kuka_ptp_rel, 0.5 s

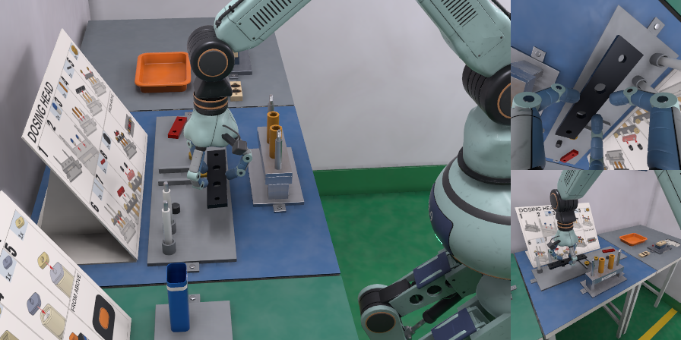R joints -7 24 96 -2 48 4, 496 58 78, 2 0 -100, 100 6 2, 42, tips 0 -33 133, 24 15 132, -20 14 132. Torso joints 202. Camera 457 1102 811, -3 -82 -56, -100 3 1

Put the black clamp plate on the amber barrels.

PTP_REL {A1 7.64, A2 -15.32, A3 10.58, A4 2.54, A5 2.48, A6 -9.13}
GRIP(26.6)
